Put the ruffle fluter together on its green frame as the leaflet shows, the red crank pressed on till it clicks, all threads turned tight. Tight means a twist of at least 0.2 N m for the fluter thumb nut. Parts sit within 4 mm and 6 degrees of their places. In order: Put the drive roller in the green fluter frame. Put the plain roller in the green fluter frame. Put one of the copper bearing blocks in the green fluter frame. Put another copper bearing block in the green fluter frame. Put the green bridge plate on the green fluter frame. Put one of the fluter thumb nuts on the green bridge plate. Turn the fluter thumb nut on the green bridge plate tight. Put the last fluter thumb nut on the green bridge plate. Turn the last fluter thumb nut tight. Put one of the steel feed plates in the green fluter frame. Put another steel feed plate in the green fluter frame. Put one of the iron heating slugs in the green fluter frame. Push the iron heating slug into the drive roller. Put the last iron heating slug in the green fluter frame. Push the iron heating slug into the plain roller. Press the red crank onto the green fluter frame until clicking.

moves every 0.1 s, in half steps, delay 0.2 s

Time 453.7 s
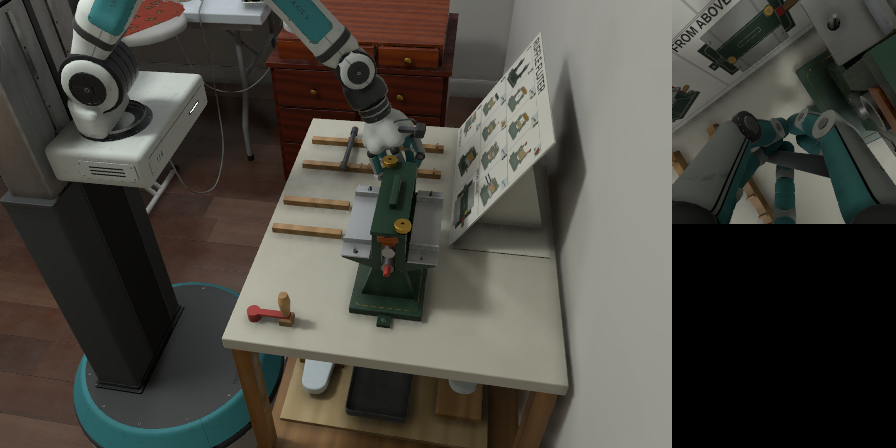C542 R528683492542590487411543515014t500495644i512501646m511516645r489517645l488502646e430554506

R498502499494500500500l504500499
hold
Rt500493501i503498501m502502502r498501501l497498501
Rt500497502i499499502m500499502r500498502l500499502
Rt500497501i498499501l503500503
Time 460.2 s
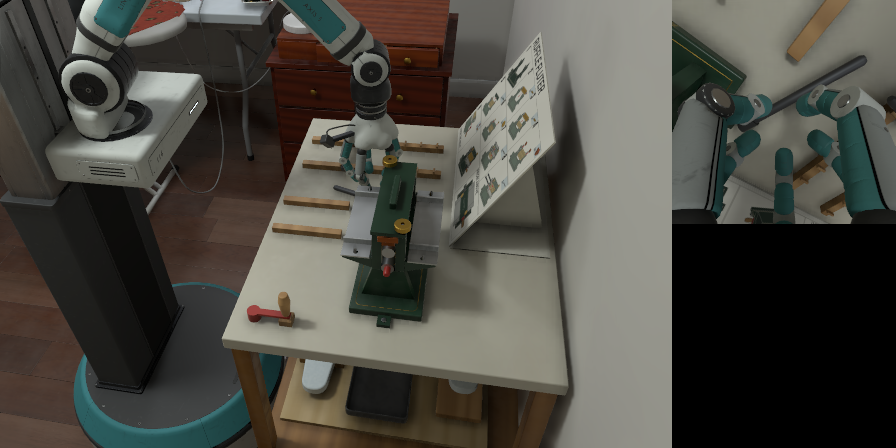C542 R508690502501600498549501587045t500470646i529491646m518525646r482525646l470491647e434557507

hold
hold
R496518499
R496538499
R496546499
R498544499
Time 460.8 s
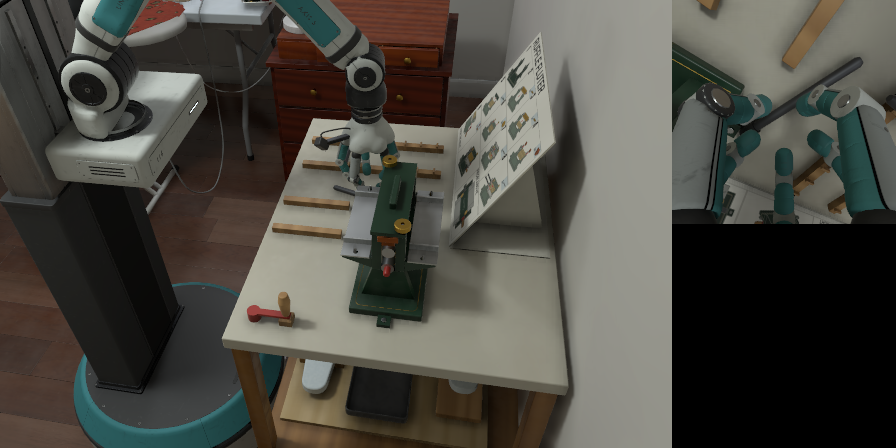C542 R508693501501600499551500586045t500470646i529491646m518525646r482525646l470491647e436558506

R499538497
R499530497
R498516499
hold
hold
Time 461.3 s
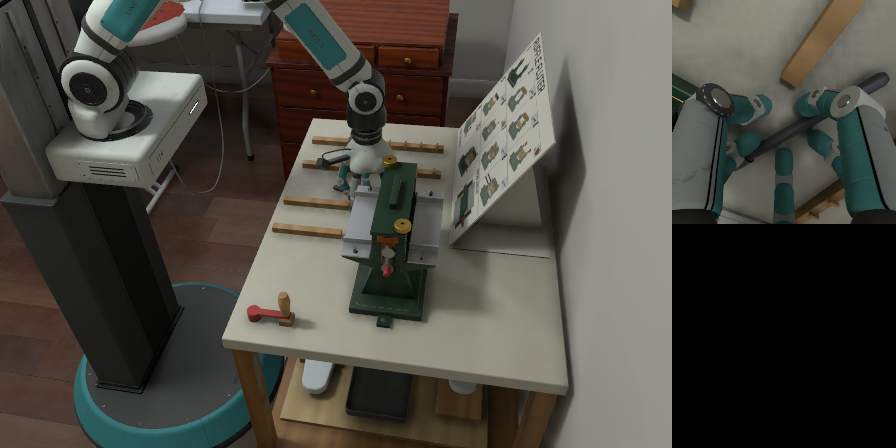C542 R508703501501600499551501586045t500470646i529491646m518525646r482525646l470491647e441563506

Rt500501500i500500501r501499500l502500500
Rt500504500i497501500m498497500r503496500l505501500
hold
R499500497t500504500i496502500r503496500l505502500
Rt500504500m498497500r503496500l505502500
Rt500504500i497501500r503496500l505502500
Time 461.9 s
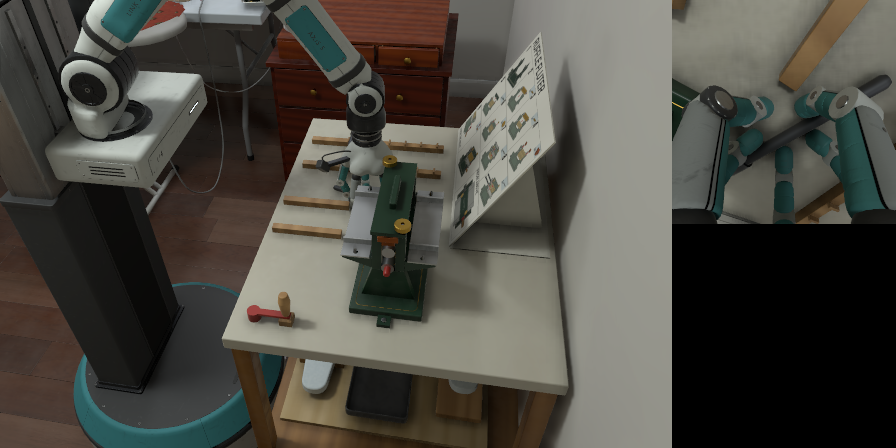C542 R508704502501600499551500586038t500473646i526491646m516522646r484522646l474491647e441563506

Rt500504501i496501501m498497501r501498500l505502500
Rt500504501m497497501r499500500l505502500
Rt500505500i496501500m497497500l505502500
Rt500506500i495502500m500499500l506502500
Rt500506500i495502500l506502500
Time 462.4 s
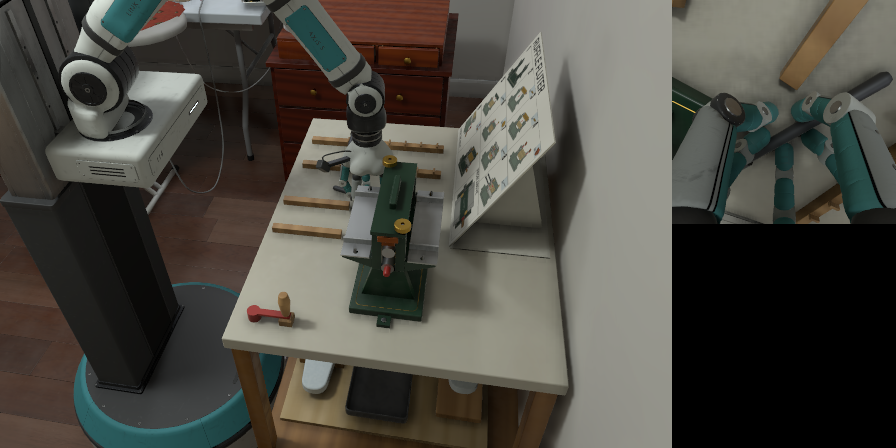C542 R508703501501600499551500586031t500479647i522493647m514520647r486520647l480494647e441563506

Rt500505500i495502500l506503499
Rt500506500i494502500l507503499
Rt500506500i494502500l507503499
Rt500506500i494502500l507503499
Rt500507499i494503499l508503501
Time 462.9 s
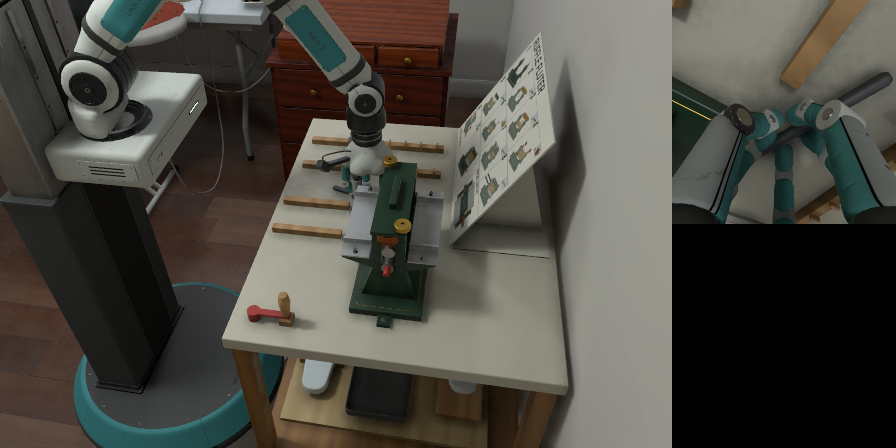C542 R508703501501600499551500586026t500488647i515494647m514520647r485521647l488495648e441563506

Ri493503499l509503501
Ri492503500
Ri491503500m499498499l506503498
Rt500507496i492503495m496494497r503495498l508504495
Rt500508495i493502493l509504494
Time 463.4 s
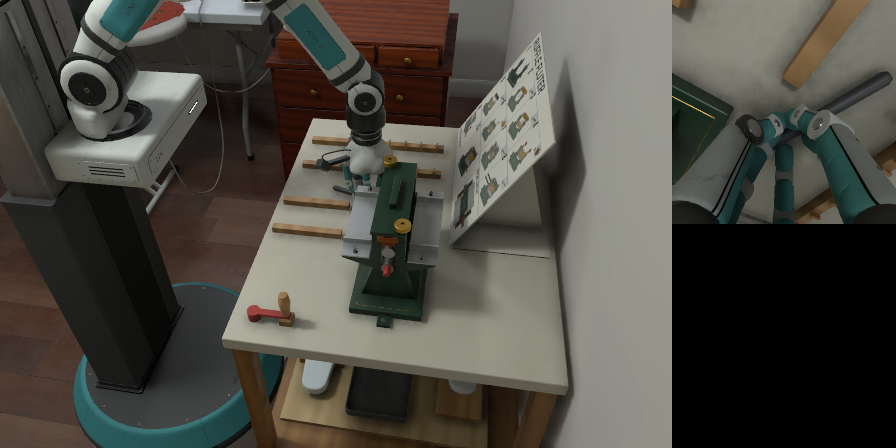C542 R508703501502600498551501586025t500490649i512496649m515521648r485521647l491497651e441563506

Ri494502493
Rl508504495
Rt500506496i494502496l508504496
hold
Rt500505497l507504496
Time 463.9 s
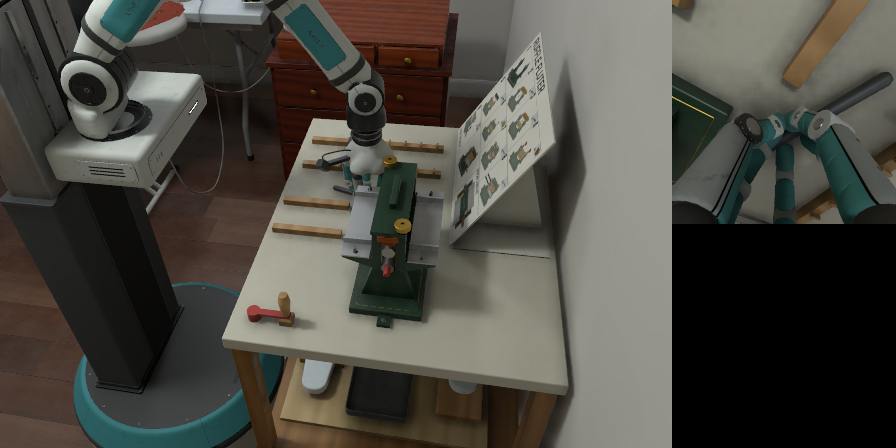C542 R508703501502600498551501586022t500492648i511497647m513520647r486521647l491498650e441563506

Rt500505497l507505496
hold
hold
Ri495503497l506505497
Rt500505497
hold
Rt500504497l505506497
hold
Rt500504497
Rt500504497
hold
Rl504507497
Ri496503497
Rt500504497
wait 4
Rt500503498
R496504501
R496500501
R496494501
R497486501l504507497
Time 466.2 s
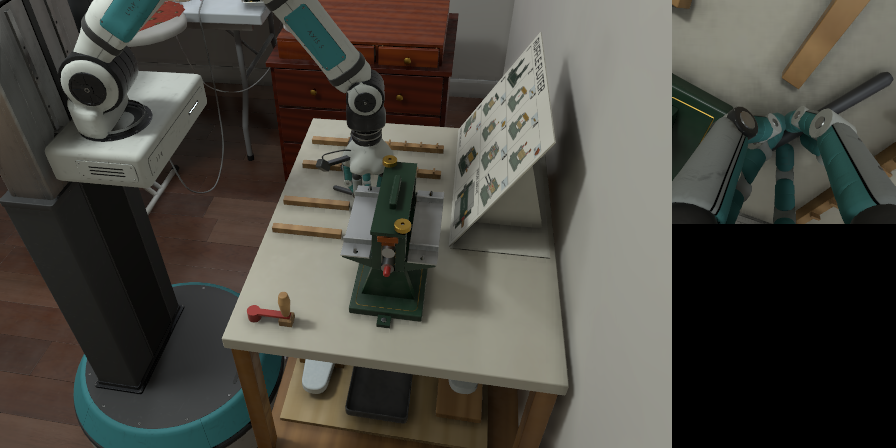C542 R508703501502600498551500586023t500491646i511498647m513520647r486521647l491498650e441563506

R498482499r502495498
hold
hold
R498498499l503501498
Rt500496501i503498501m502502502r498502501l498499501
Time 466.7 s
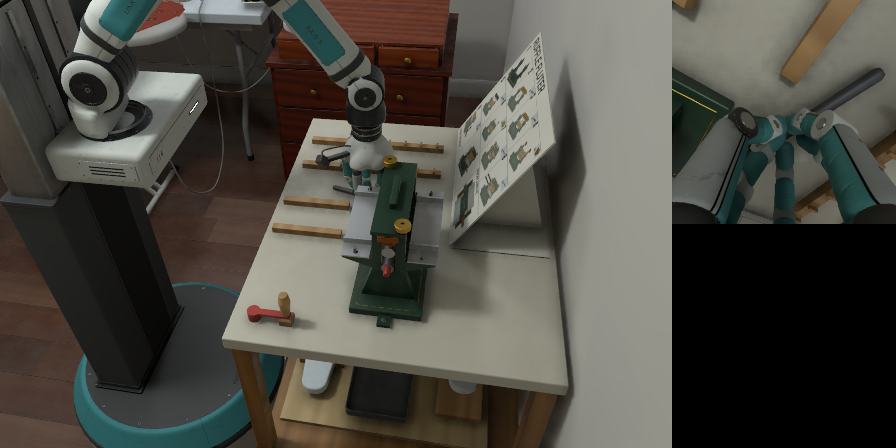C542 R508700501501600499551500586016t500493644i510500646m511516645r488517645l492504649e439561506

Rt500495501i499499501m500500502r500499502l499499502
Ri498500501m499498502r501498502
Ri496501500m498496500r502497500l502499499
Ri494501502m497495500r504495500l503499499
Rm497495499r504495499l502499499
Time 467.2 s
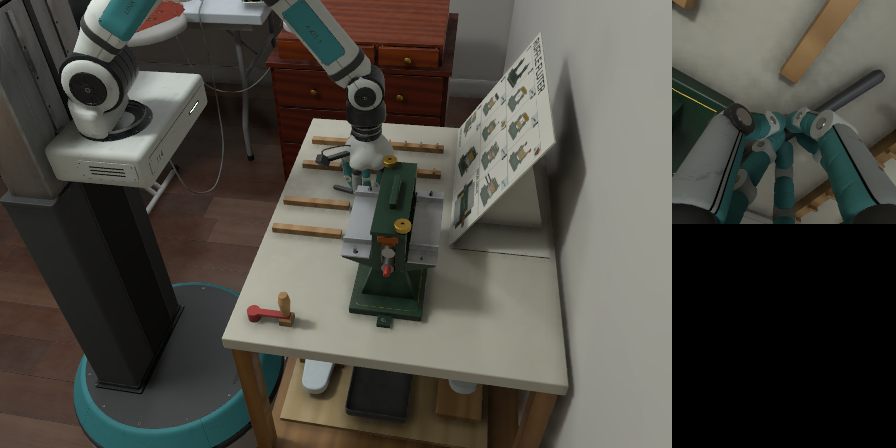C542 R508700501501600499551500586018t500488645i510499648m511515647r488517647l490502651e439561506

Rt500500501i495501500m497495500r503495500
Rt500496501m496495500r504495500
Rm497495500r504495500
Rm496494499r504494499
Rt500498500m495492501r505493499
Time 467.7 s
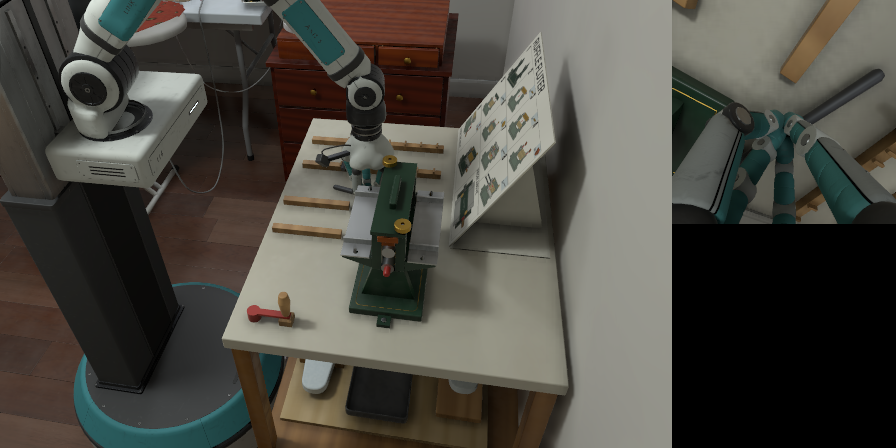C542 R508700501502600499551500586012t500485646i507498650m507511648r491512648l493500650e439561506

Rr506492501
Ri497504498m496494499r506492500l501504499
Rt500504498i491507495m494492493r506492493l507506496
Rt500505497i490508494m492491491r505491490l508507495
Rt500505498
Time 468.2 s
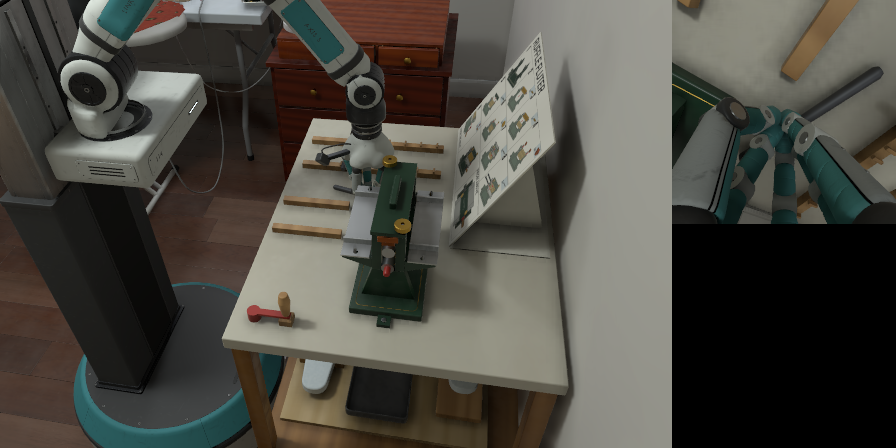C542 R508699501502600499551500586009t500482646i508495651m506507651r495509652l493497650e439561506

Rt500502499i494507496m494493494r504494494l504506497
Rm494493496
Ri495506496
Rt500500501i500505500m496496500r504495499l499504500
Rt500502501m496496499r506493501
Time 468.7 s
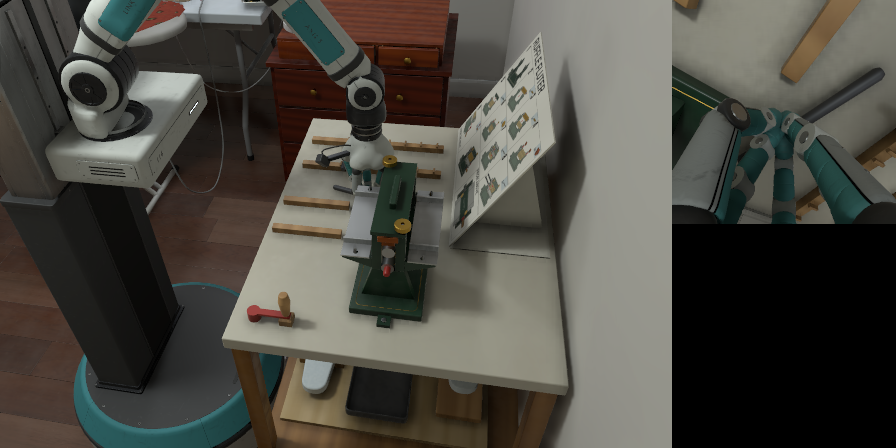C542 R508700501502600499551500586008t500484645i506495650m505506649r493510648l493498650e439561506

Rl499504500
Rt500504500m495495497r506492498
Rt500505499i498505498
Rt500505499r506492496
Rt500505499i499504497m496497498
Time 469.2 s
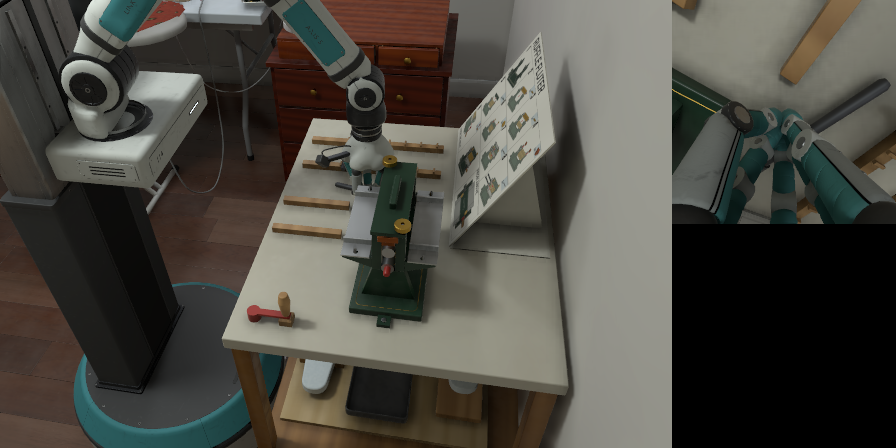C542 R508700501501600499551500586007t500485647i509495652m503506650r492510653l491498651e439561506

Rt500505499i500504498r506492496
Rt500506499r506492496l501504499
Rt500506499
hold
Rt500504496i492504495m494493495r510487493l506505495
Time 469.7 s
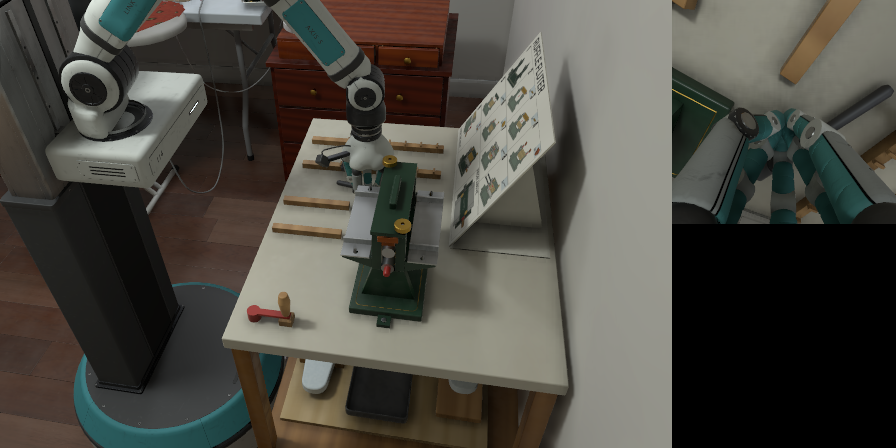C542 R508700501501600499551500586004t500489648i511497651m502506650r491510653l490498651e439561506

Rt500504496l507505496
R498496499l506505496
R506482513502494501500t500500499i498502499m499499500r506493496l500504499
R514466528502488501500t500490500i511498500m507510501r498504497l488500500
R517468536502486501500t500483500i520495497m513518500r491512496l477496499
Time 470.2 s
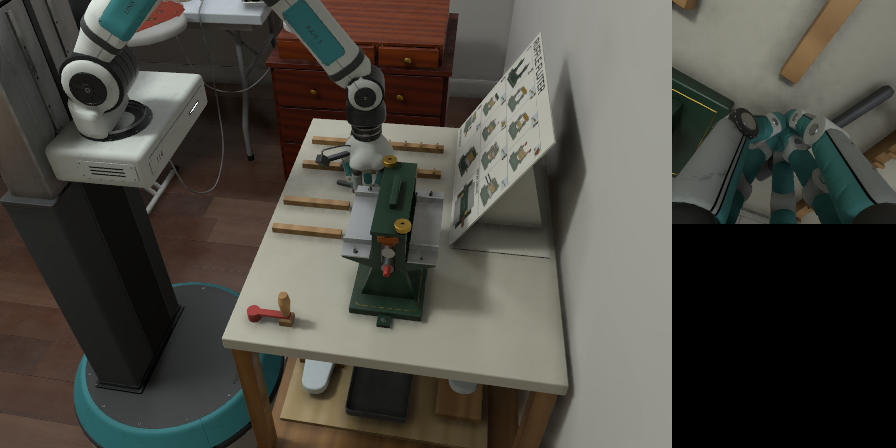C542 R508700501501600499551500586001t500490647i511497650m500503648r491509653l490498651e439561506

R517482536501486503500t500484500i519495496m513518498r491512494l478496497
R511492523t500491500i513496497m511515498l487496497
R502496507502498501500i505498499l496497498
R498498499i500499500r499503500l500498499
Rl502499499
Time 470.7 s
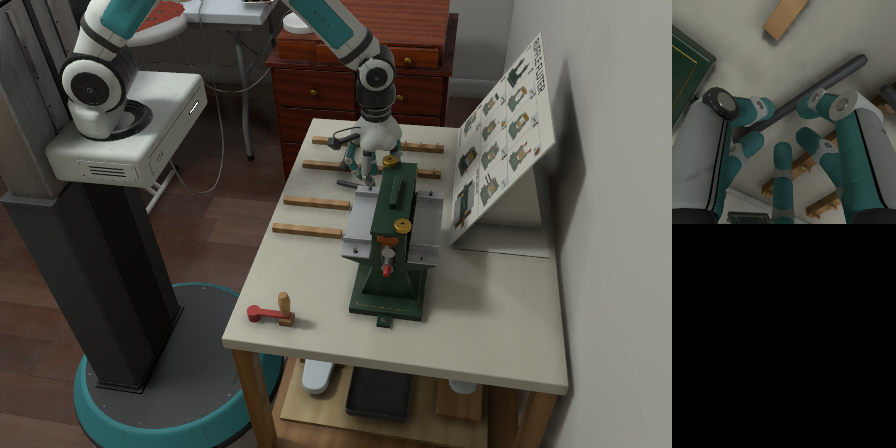C542 R512694510500600500541500591034t500472647i529493647m512519647r484520647l470494648e439561510

Rm501501500l501499500
Rt500493503i508496503m505507503r496506503l491496503
Rt500474506i531489506m516522506r485522506l468489506
Rt500456503i558480498m528537503r473538503l434478494
Rt500450497i570477481m531541497r470542497l432477482
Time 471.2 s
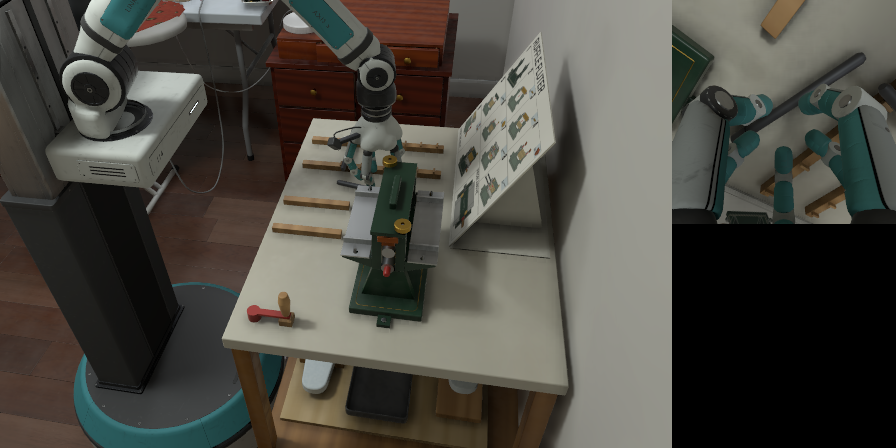C542 R512694510500600501541500591049t500467649i534490649m518526648r481526648l465490649e439561510

Ri552483478m523530494r478530494l451483477
Rt500481495
Ri510496491l491496492
Ri504498496
Rl497499497
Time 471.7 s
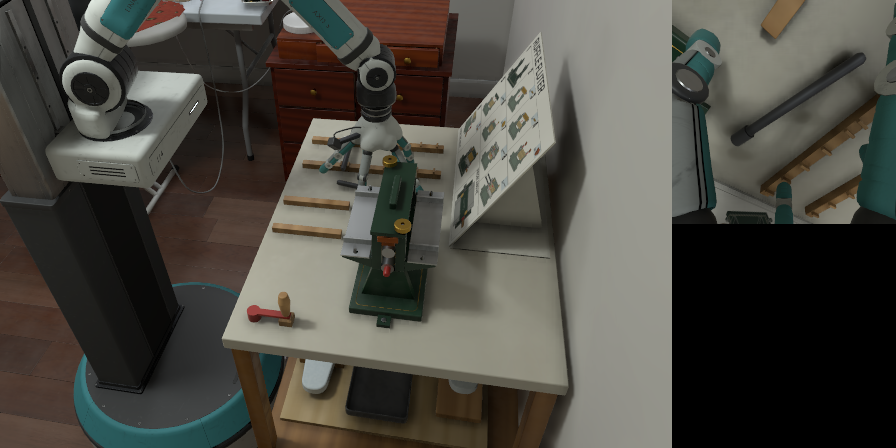C542 R512694510500600501541500591158t500411647i610465632m552571647r448571647l391465633e439561510

Rt500505500m499499500r500499500
Rt500510500m497496500r503496500
Rt500512500m495493500r505494500l498499498
Rt500510500m494492500r506493500
Rt500508500m494492500r506492500
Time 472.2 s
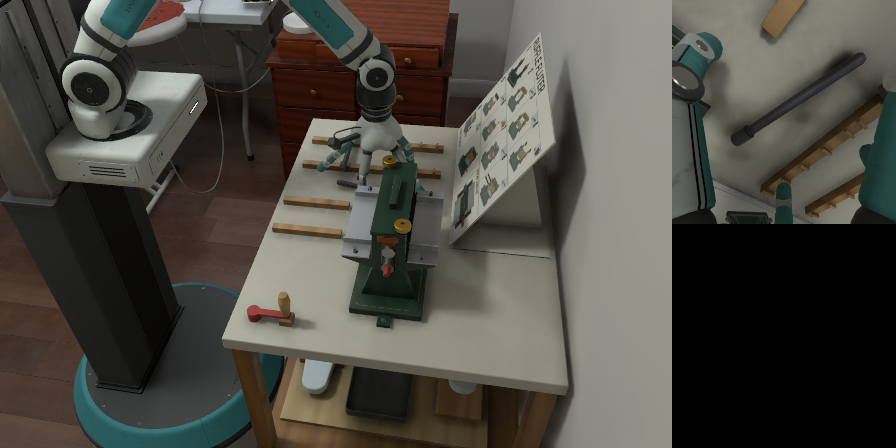C542 R512694510500600501541500591153t500417647i613463629m550569647r449569647l389464631e439561510

Rt500505500m494492500r506492500
Rt500504500m494491500r506492500
Rt500505500m493491500r506491500
Rt500506500m493491500r506491500
Rt500507500m493491500r506491500
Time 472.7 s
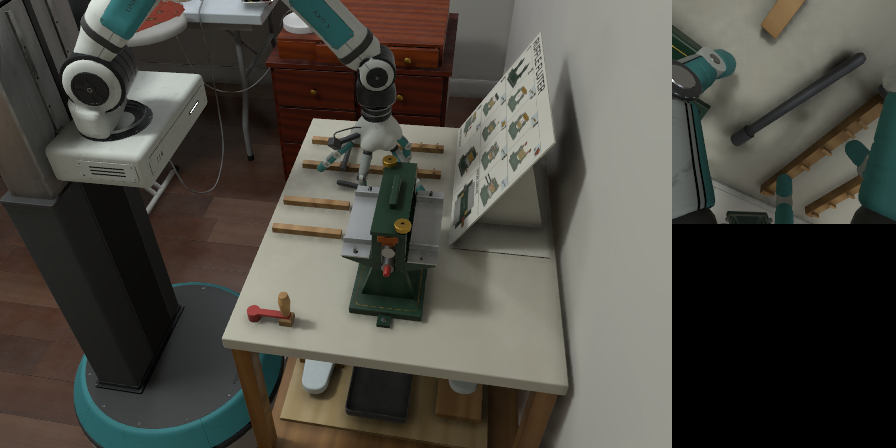C542 R512694510500600501541500591122t500429647i613463629m540554647r460556647l388464630e439561510

Rt500507500m493491500r506491500
Rt500507500m493491500r506491500
Rt500508500m493491500r507491500
Rt500508500m493490498r507491500
Rt500508500m493490494r507491496
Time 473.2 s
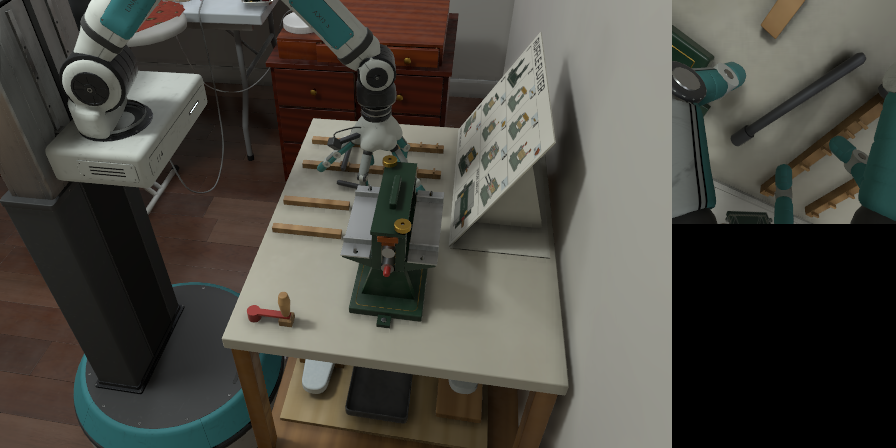C542 R512694510500600501541500591092t500441647i613463629m529541647r469542647l388464630e439561510

Rt500509500m493490490r507491492
Rt500510499m494491488r507491488
Rt500511496m494492492r506491490
Rt500511492m494492496r506492493
Rt500511489m494492499r506492497
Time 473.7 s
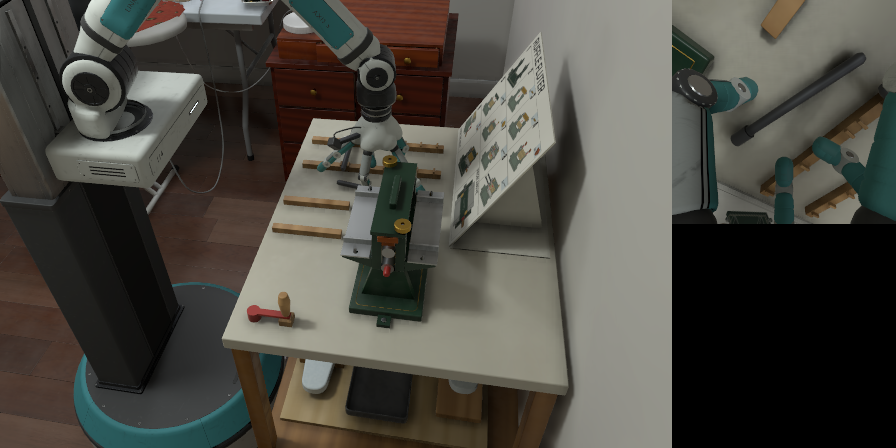C542 R512694510500600501541500591057t500456645i613463629m519526634r480527636l388464630e439561510

Rt500510490m497495499
Rt500510494m497496500r503495500
Rt500508498r502496500
Rt500507499
Rt500505500
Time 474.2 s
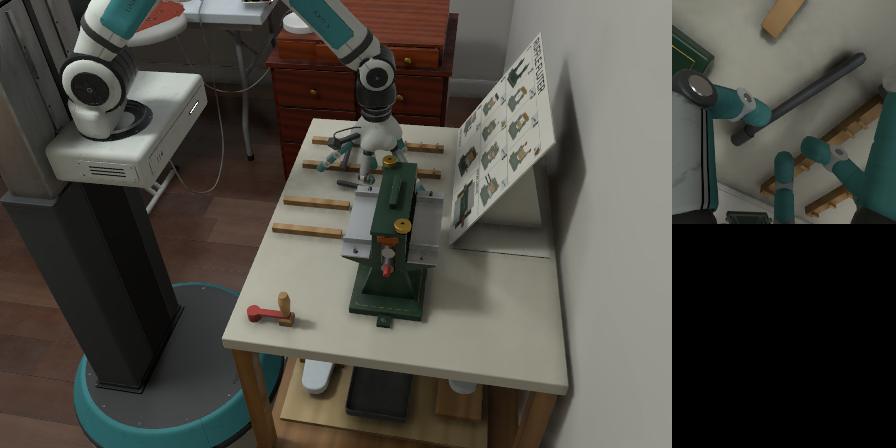C542 R512694510500600501541500591034t500471633i613463629m513518633r486519633l388464630e439561510

Rt500502500
Rt500503499i498501502m499498499r502499499l501500500
Rt500502500i501500500m500500499r501500500l499500499
hold
hold
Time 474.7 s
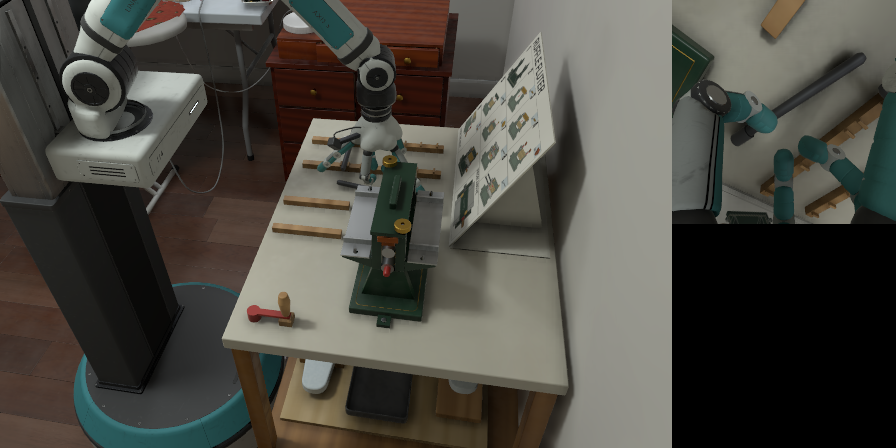C542 R512694510500600501541500591026t500478632i612464630m512516633r488517632l389464631e439561510

R498518499498498499500l497499497
R500536500
R500544500
R498540499
R496532499
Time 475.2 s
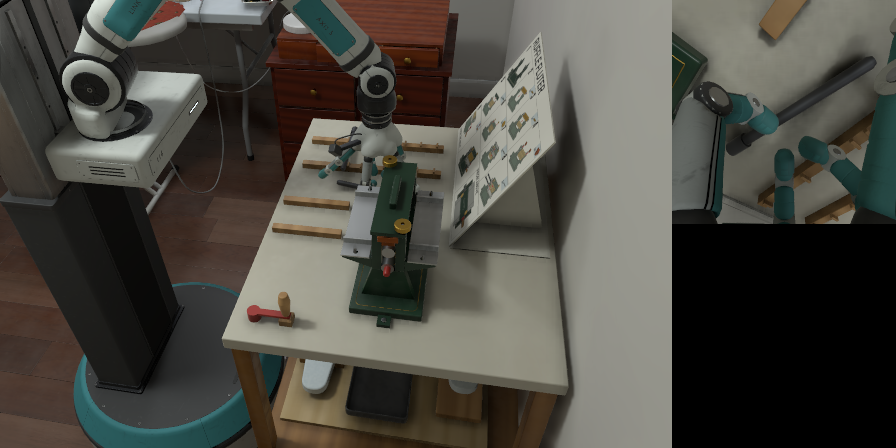C542 R513700510500600500540500592026t500479633i612464630m512517632r488517633l389464631e441563510

R498522499
R498512499
hold
hold
hold
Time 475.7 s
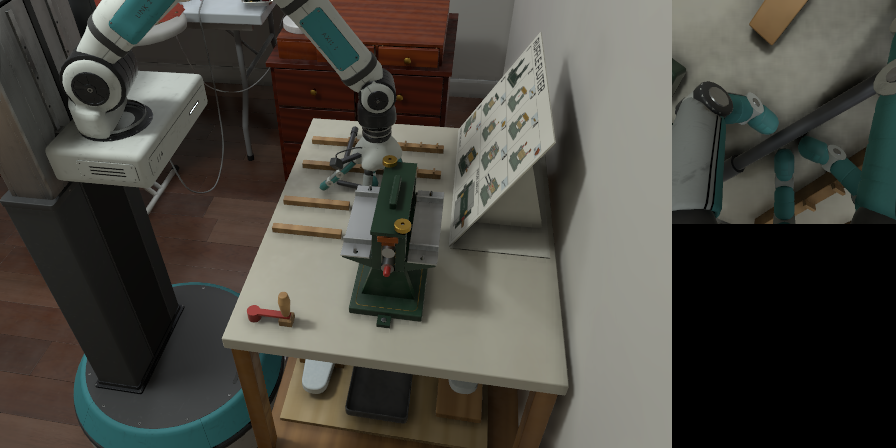C542 R513707510500600500540500592026t500479633i612464630m512517632r488517633l389464631e446567510

hold
R499500497
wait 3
Rt500502500m499499501r501498500l498499498
R496500499t500505500m497496501r503496500
Rt500505500m497496500r503496500
R498498499t500505500m497496500r503496500
Rt500505500m497496500r503496500
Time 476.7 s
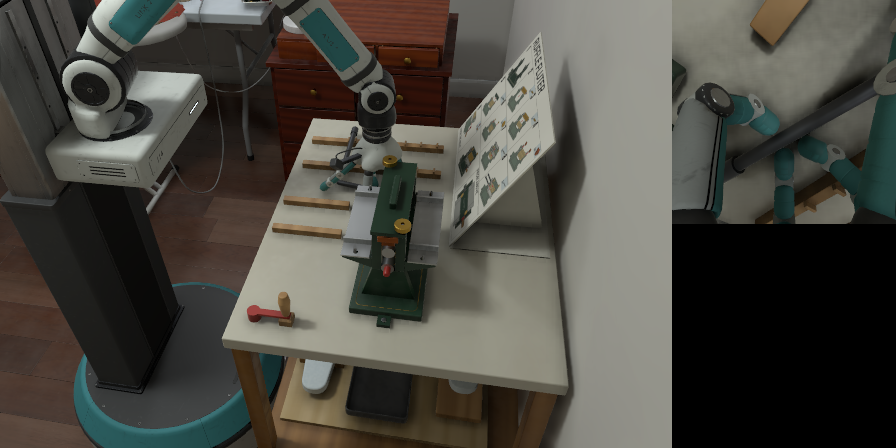C542 R513707510500600500540500592022t500481633i612464630m511516633r489515633l388464630e446567510

R498500499t500505500m497496500r503496500
Rt500501500m497495500r500499500
Rt500502498i500500499m499499498r501498498
Rt500504496i498501502m499497496r502497496l503501502
Ri494502505l506502506
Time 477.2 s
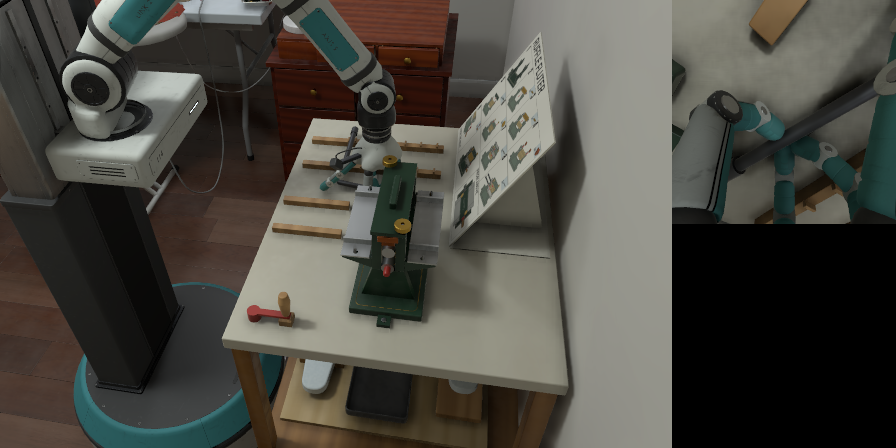C542 R513707510500600500540500592011t500487634i612464630m508511634r492511634l388463630e446567510

Ri494502505m498497498r502496498l508503507
R498500499i493502505l507502505
Ri494502505l507502505
hold
Ri494502504m499497498l506502505
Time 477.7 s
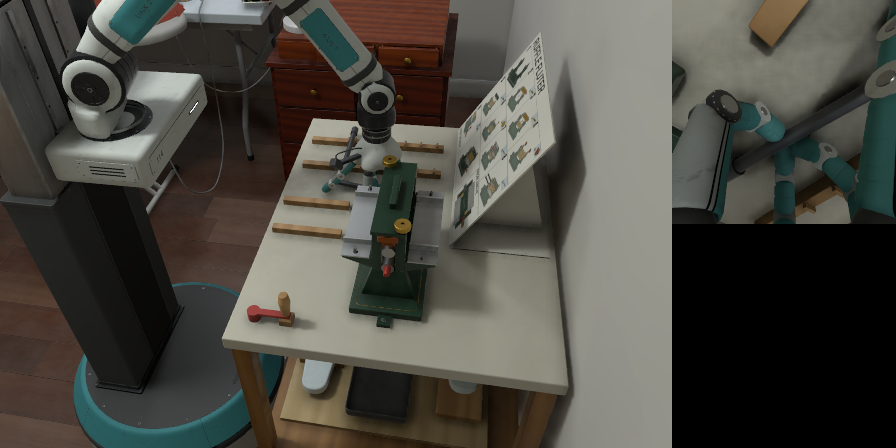C542 R512707510500600500540501592010t500487632i606466635m507511632r493511633l393465635e446567510

hold
hold
R499496497
R499492497
R496488499i494502504
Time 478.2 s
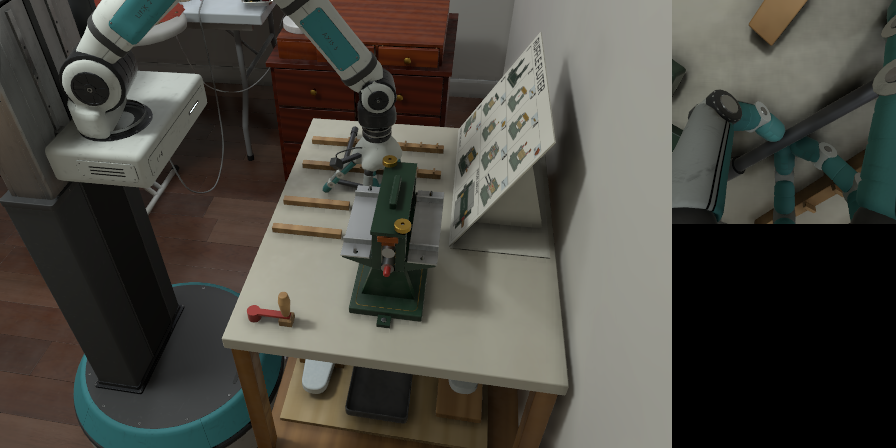C542 R513707510500600499540501591010t500487632i606466635m507511633r493511633l395466636e446567510

R496486499i494502504
R498488499i493502504
Ri493502504
Ri493502504r501496497
hold
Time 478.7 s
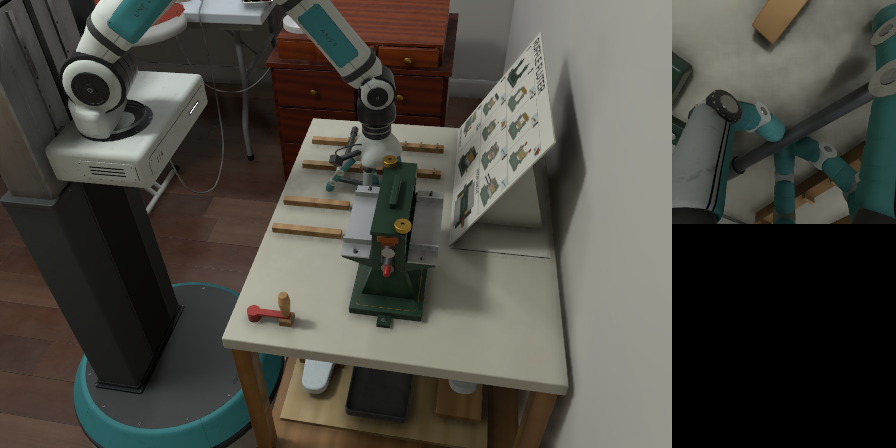C542 R513705510500600500540500592010t500487632i596469641m507511633r493511633l400467640e445566510

R498494499500498500500t500504498i496501502
R499476502501492498500
R499456508501482498500
R498454518501466498500
R497462527500452500500
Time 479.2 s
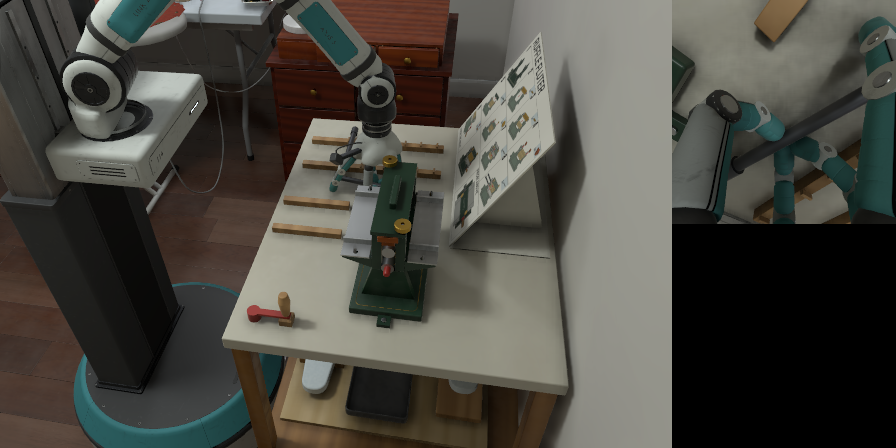C542 R513703511500600500538500593010t500487633i590470645m507511633r493510633l400467640e443565510

R495476532500446500500
R492488535501444503500
R489496538501442503500
R488498540501442503500
R489496538501444503500
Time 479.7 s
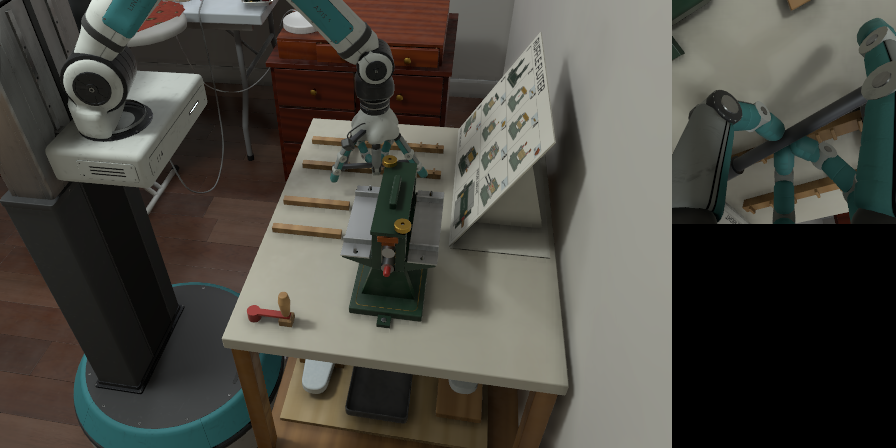C542 R512695519499600500489500599010t500487633i590471645m507511633r493510633l400467640e439561514

R489496538503444503500
R489498538503444503500
R491498537503444503500
R493500538504444501500
R495502539504444501500
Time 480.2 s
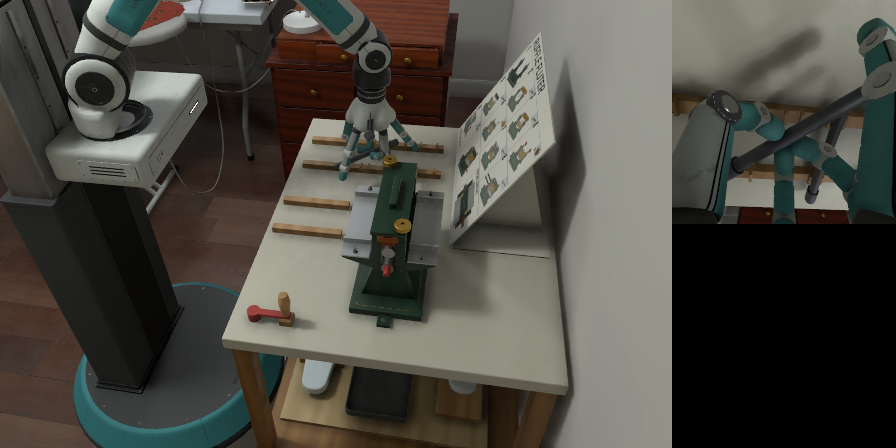C542 R509695530497600501443497582010t500487633i590471645m507511633r493510633l400467640e439561518

R498504537504446501500
R500506536504448501500
R501506532502454501500
R500508525502462501500
R498514516502474501500t500505497m500496498r501497498
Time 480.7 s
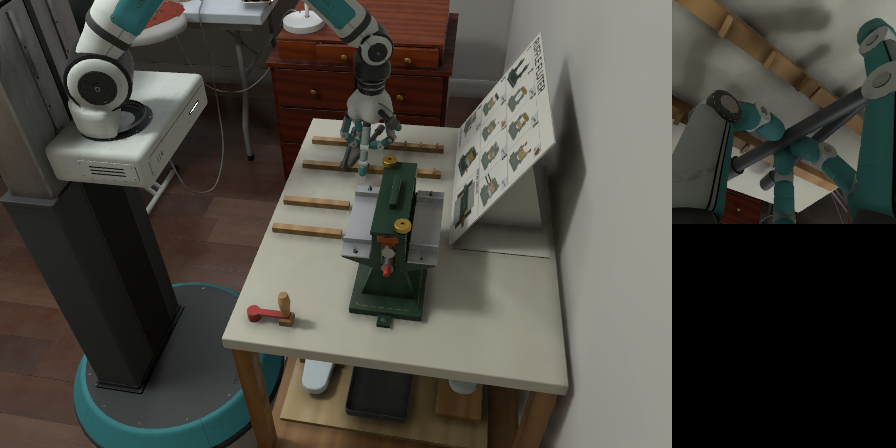C542 R509696541494600501409494541010t500487633i590471645m507511633r493510633l400467640e441563523

R499516510503484499500
R499510504503492499500
R498502499
hold
hold
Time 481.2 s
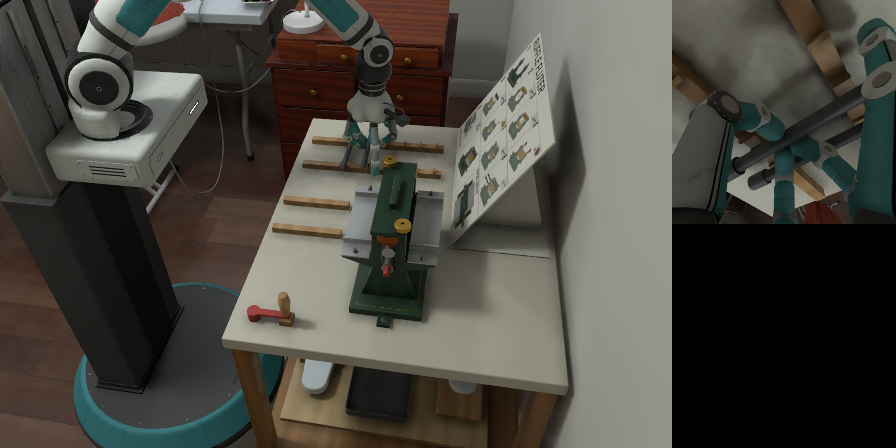C542 R509701545493600502402493519010t500487633i590471645m508511633r493511633l400467640e443566526

R498504499
R498512499
R498512499
R499508497
R497504497
R496502499t500504497m499498498r501497498
